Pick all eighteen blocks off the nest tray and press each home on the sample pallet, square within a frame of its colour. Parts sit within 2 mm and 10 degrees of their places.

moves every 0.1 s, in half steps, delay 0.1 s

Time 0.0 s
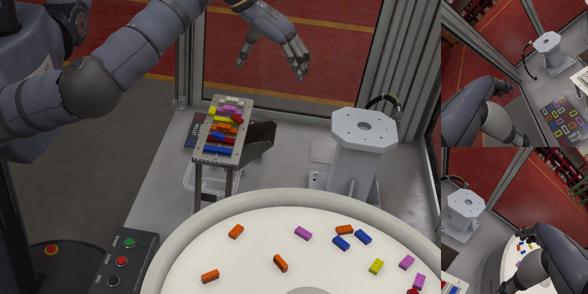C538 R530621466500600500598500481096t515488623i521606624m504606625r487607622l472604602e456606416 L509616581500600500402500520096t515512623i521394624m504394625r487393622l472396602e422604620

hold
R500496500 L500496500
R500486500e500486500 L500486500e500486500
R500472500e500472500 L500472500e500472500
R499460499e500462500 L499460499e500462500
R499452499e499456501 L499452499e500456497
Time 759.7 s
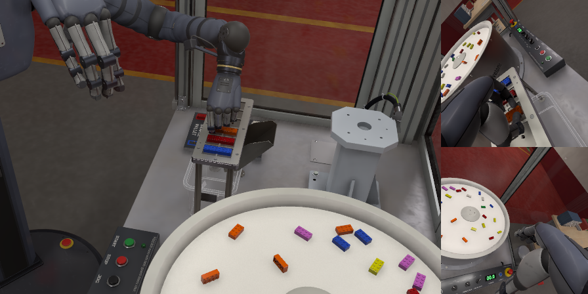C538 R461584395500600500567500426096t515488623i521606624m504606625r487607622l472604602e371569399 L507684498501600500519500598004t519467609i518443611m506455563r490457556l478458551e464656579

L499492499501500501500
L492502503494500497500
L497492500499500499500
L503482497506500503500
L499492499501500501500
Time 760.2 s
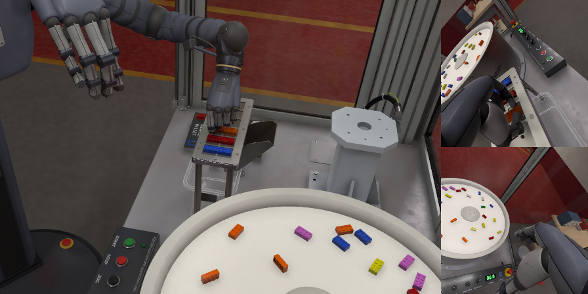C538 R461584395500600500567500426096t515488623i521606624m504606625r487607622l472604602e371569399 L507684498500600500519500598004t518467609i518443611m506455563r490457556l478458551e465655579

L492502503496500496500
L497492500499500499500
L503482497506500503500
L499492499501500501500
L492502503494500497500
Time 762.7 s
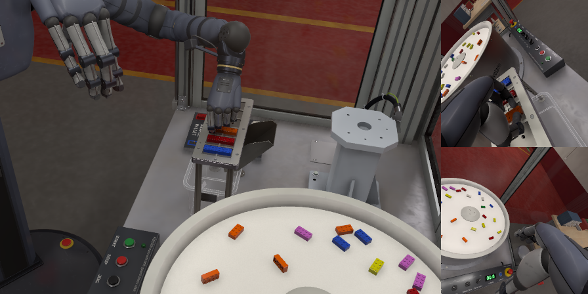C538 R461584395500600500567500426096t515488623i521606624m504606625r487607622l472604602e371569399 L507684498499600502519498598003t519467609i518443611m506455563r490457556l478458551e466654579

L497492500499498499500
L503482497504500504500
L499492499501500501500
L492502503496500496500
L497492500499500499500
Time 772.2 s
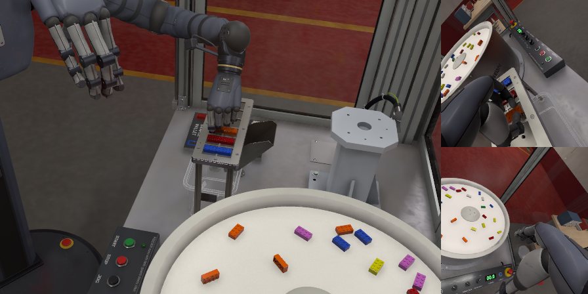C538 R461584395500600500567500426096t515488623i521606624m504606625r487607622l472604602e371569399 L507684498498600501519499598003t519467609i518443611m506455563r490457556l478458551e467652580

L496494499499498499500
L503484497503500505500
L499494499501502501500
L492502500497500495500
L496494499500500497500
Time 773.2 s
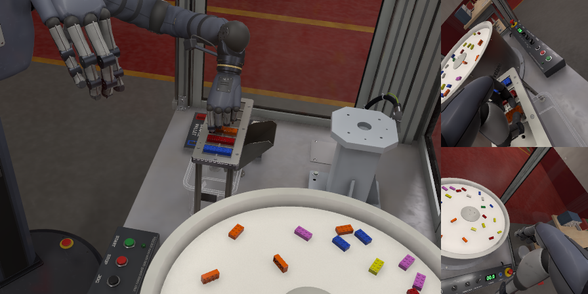C538 R461584395500600500567500426096t515488623i521606624m504606625r487607622l472604602e371569399 L507684498501600500519500598004t519467609i518443611m506455563r490457556l478458551e466652581

L499494499501500501500
L490502502497500495500
L496494499499500499500
L504484496505500507500
L503486497504500504500e515484498
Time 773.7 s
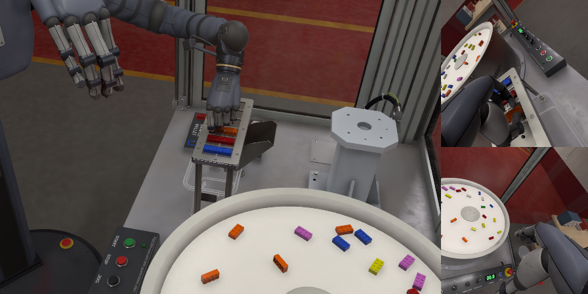C538 R461584395500600500567500426096t515488623i521606624m504606625r487607622l472604602e371569399 L507684498500600500519500598004t519467609i518443611m506455563r490457556l478458551e466652581

L499490499498498496500e500492508
L497492500
hold
hold
hold
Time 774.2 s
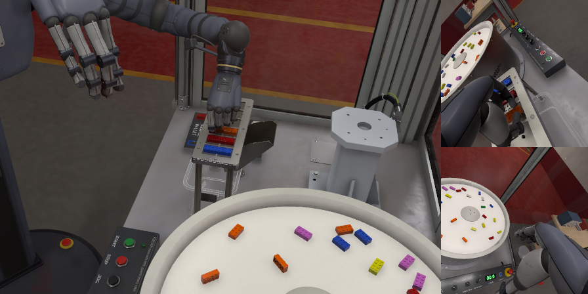C538 R461584395500600500567500426096t515488623i521606624m504606625r487607622l472604602e371569399 L507684498499600501519499598004t519467609i518443611m506455563r490457556l478458551e467651581

L494500500497500497500
L492504500
L497494497501500501500
L503486494506500508500
L497494497501500501500
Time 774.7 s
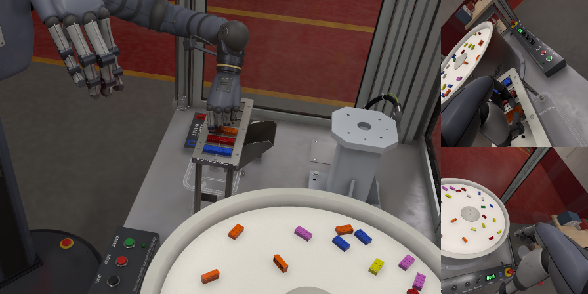C538 R461584395500600500567500426096t515488623i521606624m504606625r487607622l472604602e371569399 L507684498499600501519499598004t519467609i518443611m506455563r490457556l478458551e466651581

L492502500495500493500
L496494499499500499500
L503486494505500507500
L497494497501500501500
L492502500495500493500
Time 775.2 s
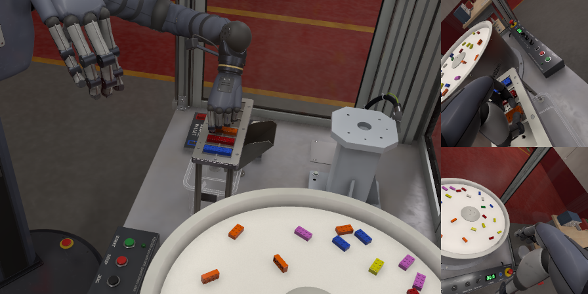C538 R461584395500600500567500426096t515488623i521606624m504606625r487607622l472604602e371569399 L507684498498600502519499598004t519467609i518443611m506455563r490457556l478458551e468650581

L496494499499500499500
L503486494505500507500
L497494497501500501500
L492502500495500493500
L496494499499500499500
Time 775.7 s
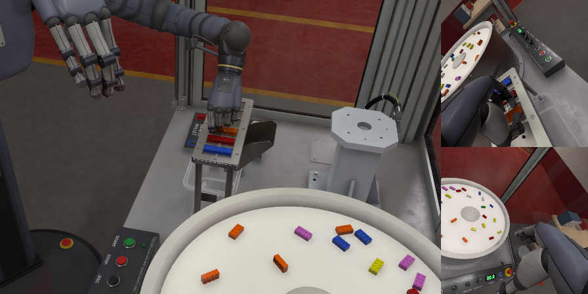C538 R461584395500600500567500426096t515488623i521606624m504606625r487607622l472604602e371569399 L507684498500600500519500598004t519467609i518443611m506455563r490457556l478458551e467650581

L503486494505500507500
L497494497501500501500
L492502500495498493500
L496494499499498499500
L503486494505500507500
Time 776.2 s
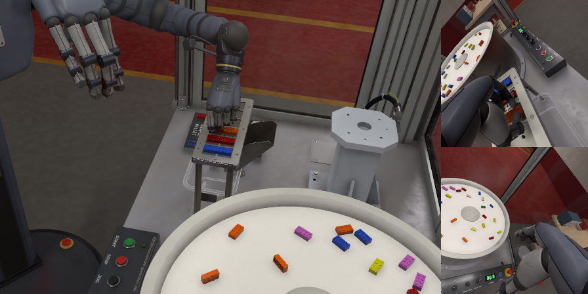C538 R461584395500600500567500426096t515488623i521606624m504606625r487607622l472604602e371569399 L507684498501600499518500598004t519467609i518443611m506455563r490457556l478458551e466650582

L497494497501500501500
L492502500495500493500
L496494499499500499500
L503486494505500507500
L497494497501500501500e507488501
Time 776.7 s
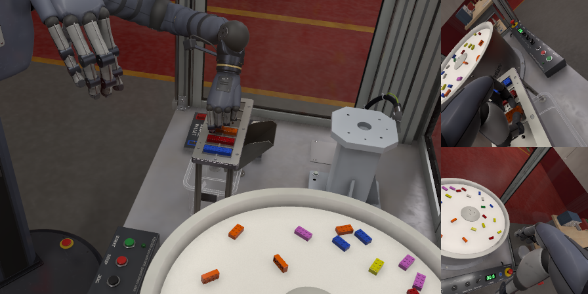C538 R461584395500600500567500426096t515488623i521606624m504606625r487607622l472604602e371569399 L507684498499600501519499598004t519467609i518443611m506455563r490457556l478458551e467650582

L492502500495500493500
L496494499499500499500
L503486494505500507500
L497494497503500503500
L492502500495500493500
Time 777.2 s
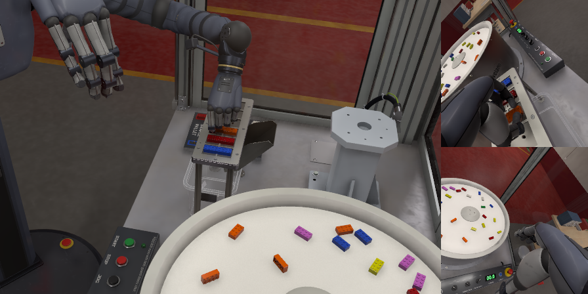C538 R461584395500600500567500426096t515488623i521606624m504606625r487607622l472604602e371569399 L507684498498600502519499598004t519468609i518443611m506455563r490457556l478458551e468649581

L496494499499500499500
L503486494505500507500
L497494497500500503500
L492502500495498493500
L496494499500498497500
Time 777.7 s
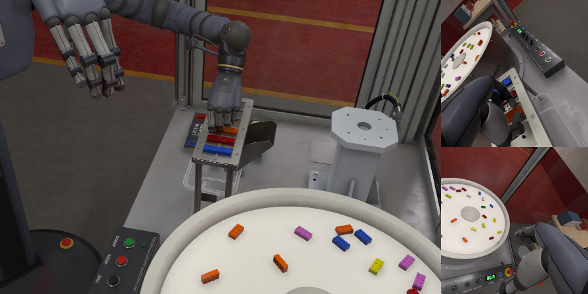C538 R461584395500600500567500426096t515488623i521606624m504606625r487607622l472604602e371569399 L507684498499600500519500598004t519467609i518443611m506455563r490457556l478458551e468648582

L503486494505500507500
L497494497500500503500
L490502499495500493500
L496494499500500497500
L501486496505500507500
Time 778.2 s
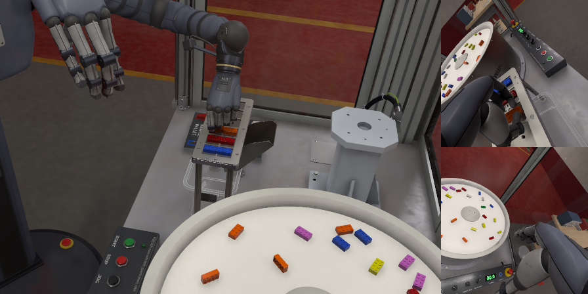C538 R461584395500600500567500426096t515488623i521606624m504606625r487607622l472604602e371569399 L507684498501600500519500598004t519467609i518443611m506455563r490457556l478458551e467649583

L497494497502500504500
L490500499495500493500e488500513
L494494497500500497500
L501486496505500507500
L497492497500500503500
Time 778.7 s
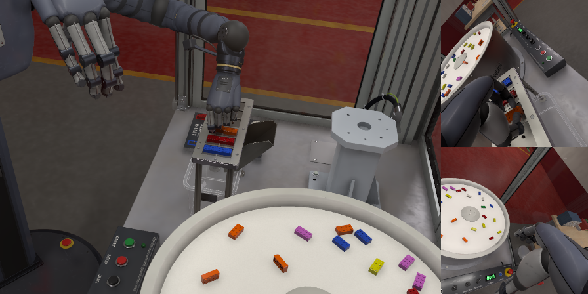C538 R461584395500600500567500426096t515488623i521606624m504606625r487607622l472604602e371569399 L507684498499600501519499598004t519467609i518443611m506455563r490457556l478458551e467648583

L490500499495500493500
L494494497499500499500
L501486496505500507500
L496492496501500501500
L490498499495500493500e489498515
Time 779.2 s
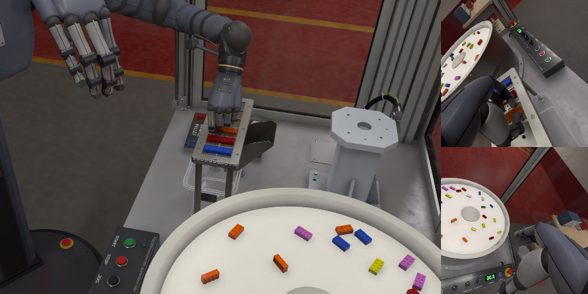C538 R461584395500600500567500426096t515488623i521606624m504606625r487607622l472604602e371569399 L507684498497600502519498598004t519468609i518443611m506455563r490457556l478458551e469647582

L494492497499500499500
L500486494505500507500
L496492496501500501500
L490498499495500493500
L494492497499500499500
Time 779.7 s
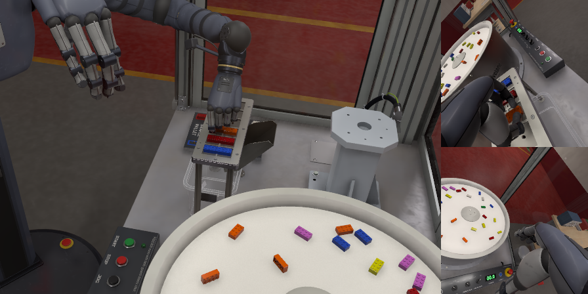C538 R461584395500600500567500426096t515488623i521606624m504606625r487607622l472604602e371569399 L507684498500600501519499598004t519468609i518443611m506455563r490457556l478458551e469646583

L500486494505500507500
L494492497501500501500e506486503
L489496501495500493500
L494492497499500499500
L500486494505500507500
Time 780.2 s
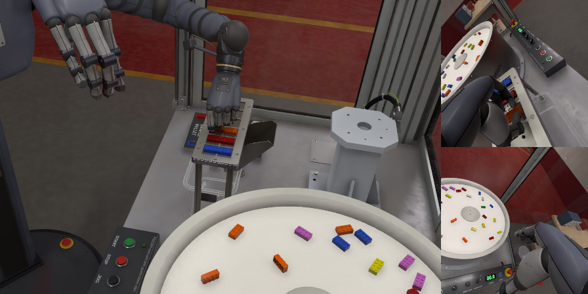C538 R461584395500600500567500426096t515488623i521606624m504606625r487607622l472604602e371569399 L507684498501600500519500598004t519467609i518443611m506455563r490457556l478458551e468645584

L494490497501500501500
L487496499495500493500
L493490496499500499500e500492506
L498486496505500507500e518482492
L494490497501500501500e507488501
